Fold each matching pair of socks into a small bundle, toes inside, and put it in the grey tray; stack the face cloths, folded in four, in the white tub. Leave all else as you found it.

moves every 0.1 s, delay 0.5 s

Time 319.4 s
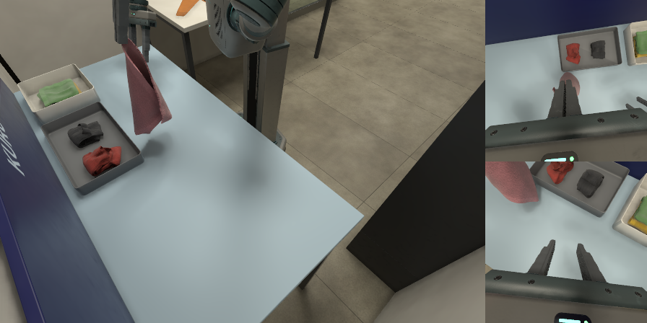C553 R399649489488588453410510543049e351599583 L420591418475594477433501574003e509554398

hold
hold
hold
R501499501
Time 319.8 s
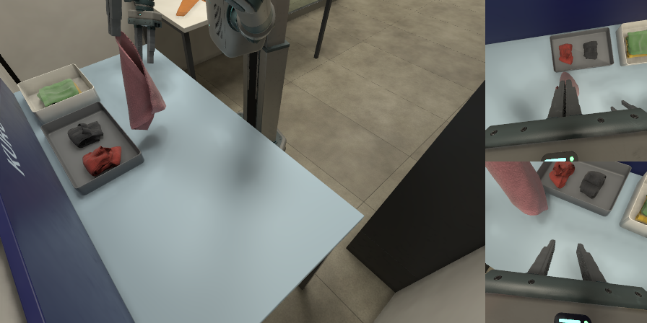C553 R405649487488585449414516548049e351600577 L413591428475594477433500574003e500548402

hold
hold
hold
R500500502
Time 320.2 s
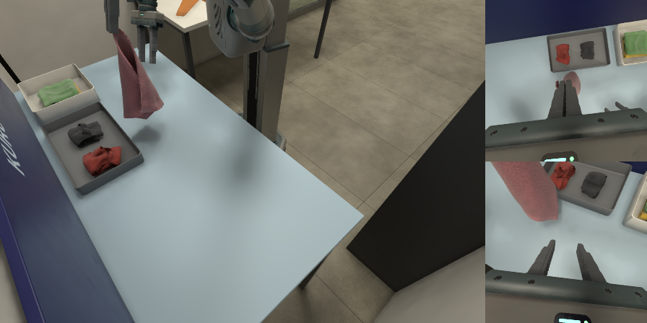C553 R407649486488585449415518549049e351600576 L411591430475594477433500574003e499547403

hold
hold
R500500502
hold
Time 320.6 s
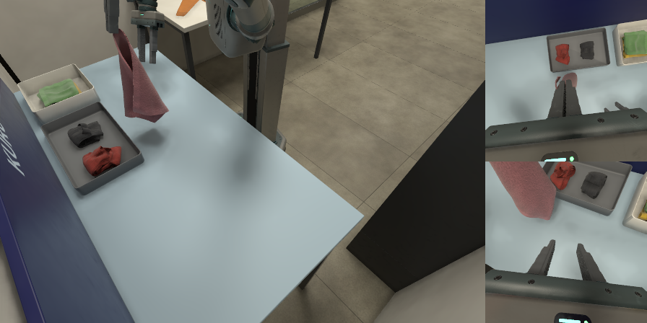C553 R407649486488585449415518549049e351600576 L411591430475594477433500574003e499547403

hold
hold
hold
hold
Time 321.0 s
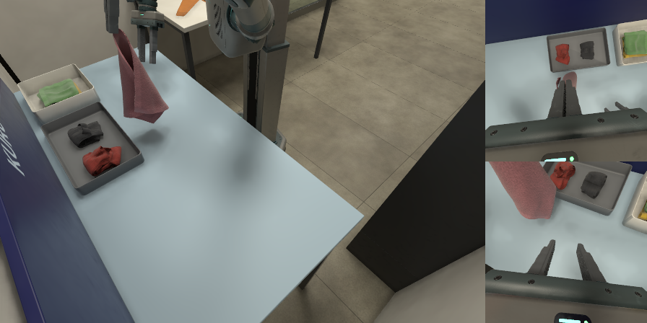C553 R407649486488585449415518549049e351600576 L411591430475594477433500574003e499547403

hold
hold
hold
hold
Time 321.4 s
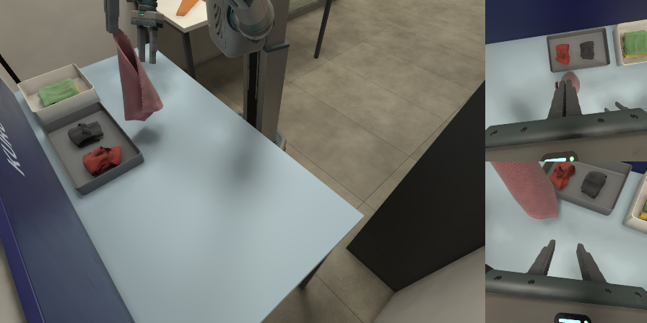C553 R406649486488585449415518549049e351600576 L411591430475594477433500574003e499547403

hold
hold
hold
hold
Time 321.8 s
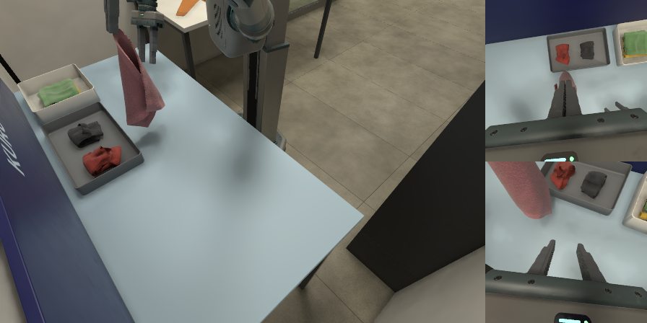C553 R406649486488585449415518549049e351600576 L411591430475594477433500574003e499547403

hold
hold
hold
hold
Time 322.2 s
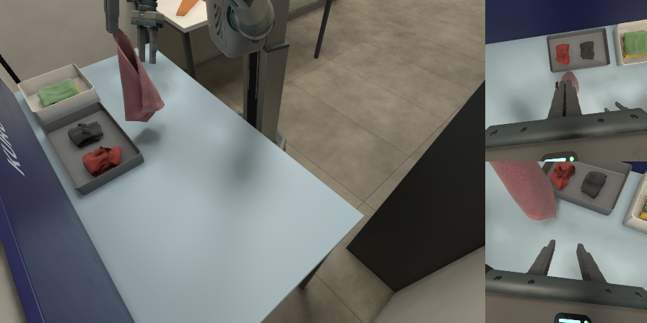C553 R406649486488585449415518549049e351600576 L411591430475594477433500574003e499547403

hold
hold
hold
hold
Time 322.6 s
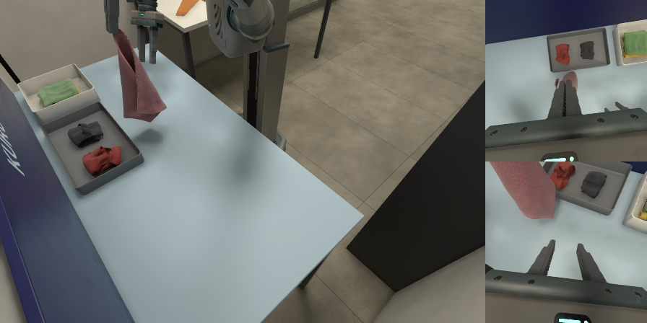C553 R406649486488585449415518549049e351600576 L411591430475594477433500574003e499547403

hold
hold
hold
hold
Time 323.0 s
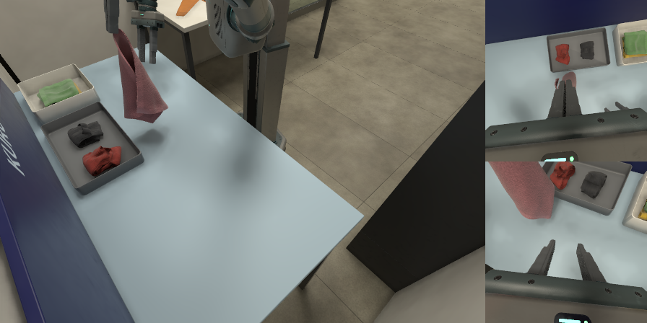C553 R406649486488585449415518549049e351600576 L411591430475594477433500574003e499547403

hold
hold
hold
hold
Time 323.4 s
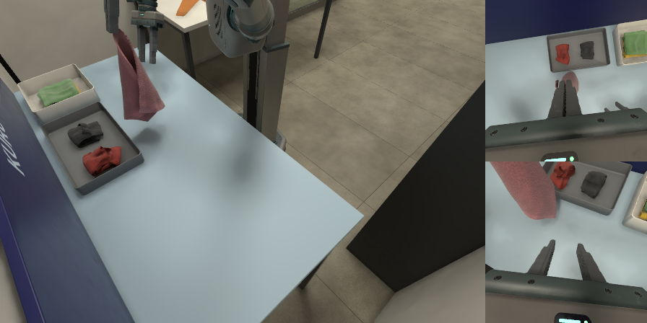C553 R406649486488585449415518549049e351600576 L411591430475594477433500574003e499547403

hold
hold
hold
hold
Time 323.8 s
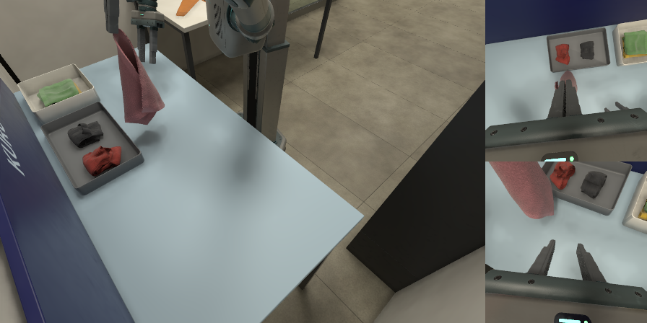C553 R406649486488585449415518549049e351600576 L411591430475594477433500574003e499547403

hold
hold
hold
hold
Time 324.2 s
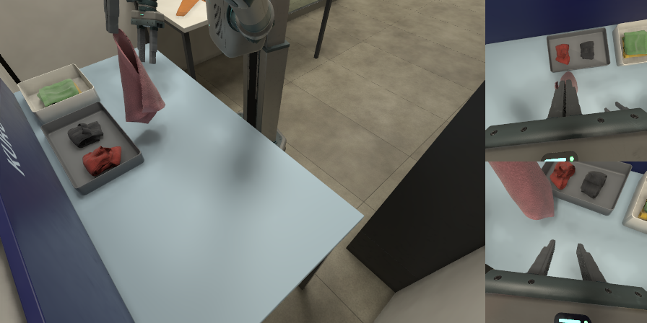C553 R406649486488585449415518549049e351600576 L411591430475594477433500574003e499547403

hold
hold
hold
hold
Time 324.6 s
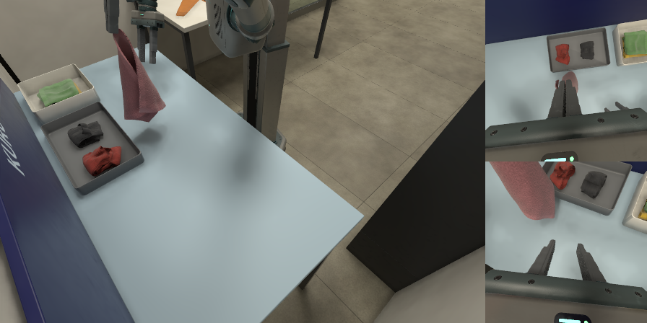C553 R406649486488585449415518549049e351600576 L411591430475594477433500574003e499547403

hold
R498498499499498500500 L501498502500503500500
R494497497498496501500 L501498502500505501500
R491496494497493502500 L501498502500508501500
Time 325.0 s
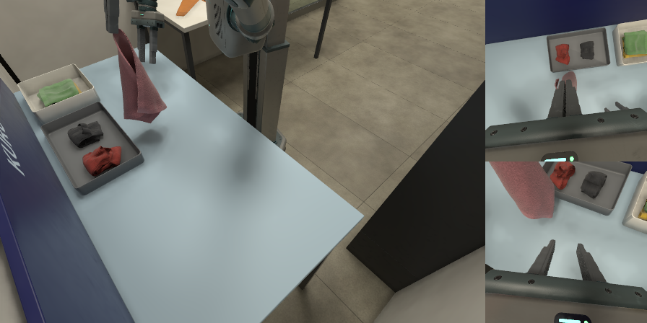C553 R406649486488585449415518549049e351600576 L411591430475594477433500574003e499547403

R488495492496491502500 L502499502499510500500
R486494490495489503500 L502499502500513500500
R484494489495488503500 L502499503500515500500
R483493488494487504500 L502499503500516500500
